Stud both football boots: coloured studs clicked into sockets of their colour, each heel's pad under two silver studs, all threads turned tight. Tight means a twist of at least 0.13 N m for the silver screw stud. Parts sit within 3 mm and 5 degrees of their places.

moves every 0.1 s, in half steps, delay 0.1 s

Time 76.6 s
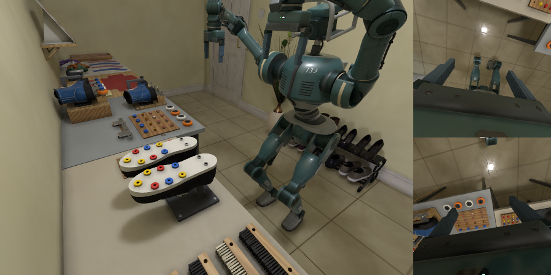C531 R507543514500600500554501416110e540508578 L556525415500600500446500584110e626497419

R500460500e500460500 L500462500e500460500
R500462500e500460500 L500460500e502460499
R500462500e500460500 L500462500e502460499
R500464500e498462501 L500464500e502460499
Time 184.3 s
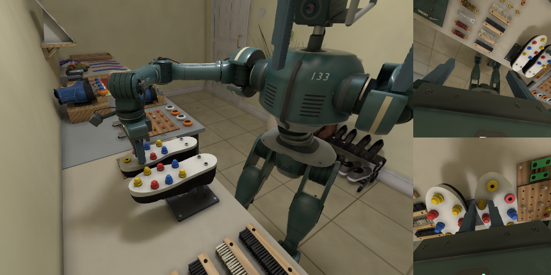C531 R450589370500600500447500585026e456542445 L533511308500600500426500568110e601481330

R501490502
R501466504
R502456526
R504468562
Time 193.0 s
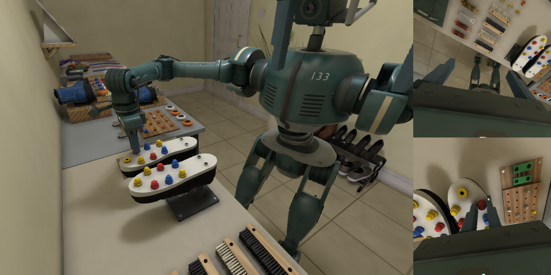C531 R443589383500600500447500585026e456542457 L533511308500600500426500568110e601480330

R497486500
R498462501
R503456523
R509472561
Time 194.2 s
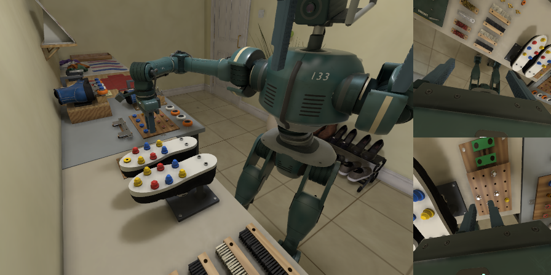C531 R446595424500600500447500584026e473543497 L533511308500600500426500568110e601481330

R509564581500500500500
R507568572e547496549
R505564556e533500533
R503558538
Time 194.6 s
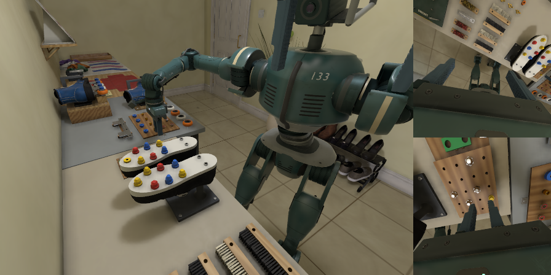C531 R448610441500600500446500584026e483542508 L533511308500600500426500568110e601481330

R501544522
R500528510
R500514503
R500506500
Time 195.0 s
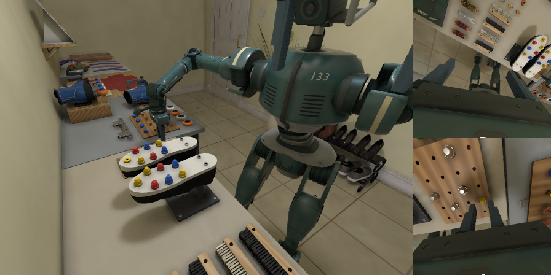C531 R448618445500600500446500584026e484542509 L533511308500600500426500568110e601481330

hold
hold
R502516499
R502530499
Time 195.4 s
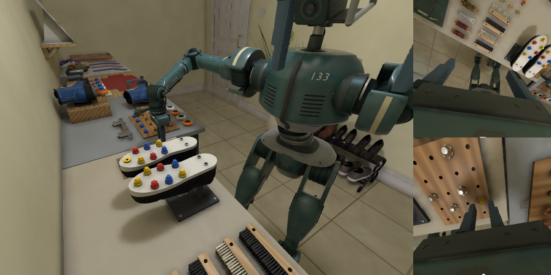C531 R448619445500600500446500584026e483542508 L533511308500600500426500568110e601481330

R499528498
R500522500
R500512500
hold
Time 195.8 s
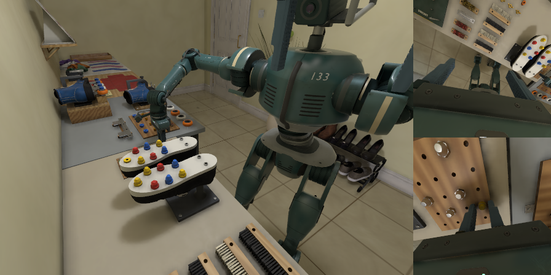C531 R449624445500600500446500584026e482542507 L533511308500600500426500568110e601481330

hold
R500500500498502501474
hold
R500500500500500500500
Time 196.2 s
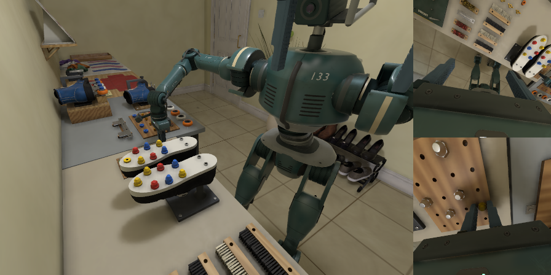C531 R449625445500600500447500585016e482542507 L533511308500600500426500568110e601481330

hold
R500496500
R500476500
R499450498
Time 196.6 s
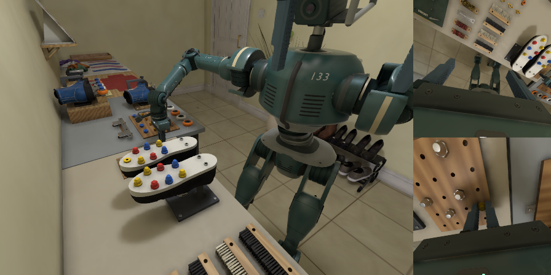C531 R449623445500600500447500585015e483542508 L533511308500600500426500568110e601481330

R498430491
R498418481
R496416465
R495422446
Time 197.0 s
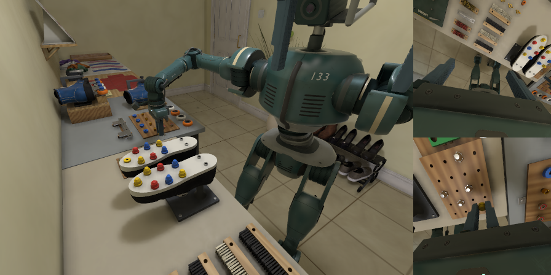C531 R448608442499600500447500585015e484542509 L533511308500600500426500568110e601481330

R492430433
R490438424
R488446418
R488452414
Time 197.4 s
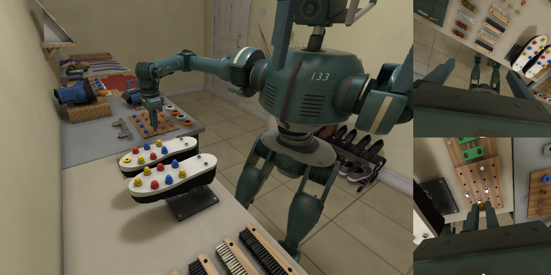C531 R446591425500600500447500585015e471543496 L533511308500600500426500568110e601481330

R488460411500498500500e448492419 Le500500500
R488464408
R487468407
R487474407
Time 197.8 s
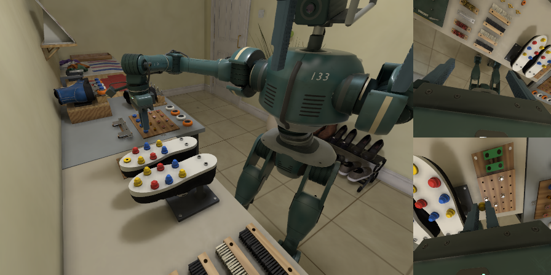C531 R444583405500600500446500584015e461541477 L533511308500600500426500568110e601481330

R486478402
R488484404
R488492408
R488500414
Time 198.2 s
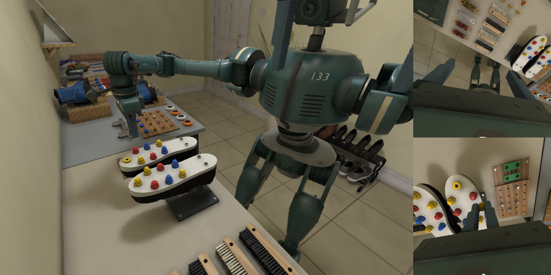C531 R441579383500600500446500584015e456540456 L533511308500600500426500568110e601481330

R491512432
R493520450
R494520472
R497516490
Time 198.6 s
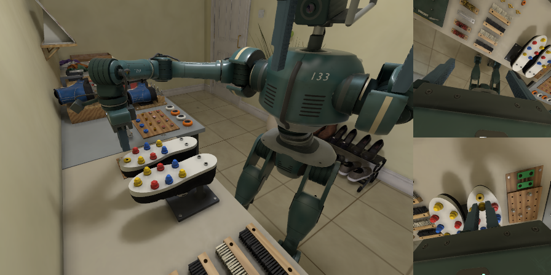C531 R439583372500600500446500584015e456540444 L533511308500600500426500568110e601481330

hold
R500502500
hold
hold
R501514502
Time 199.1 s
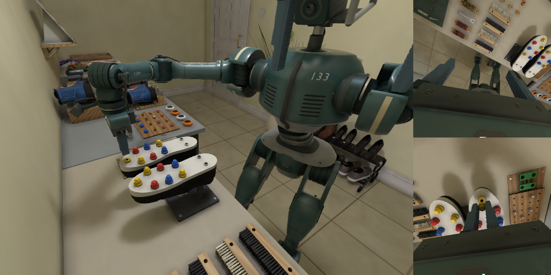C531 R439584371500600500446500584015e456541444 L533511308500600500426500568110e601481330

R501528502
R501530502
R500522500
R500524500
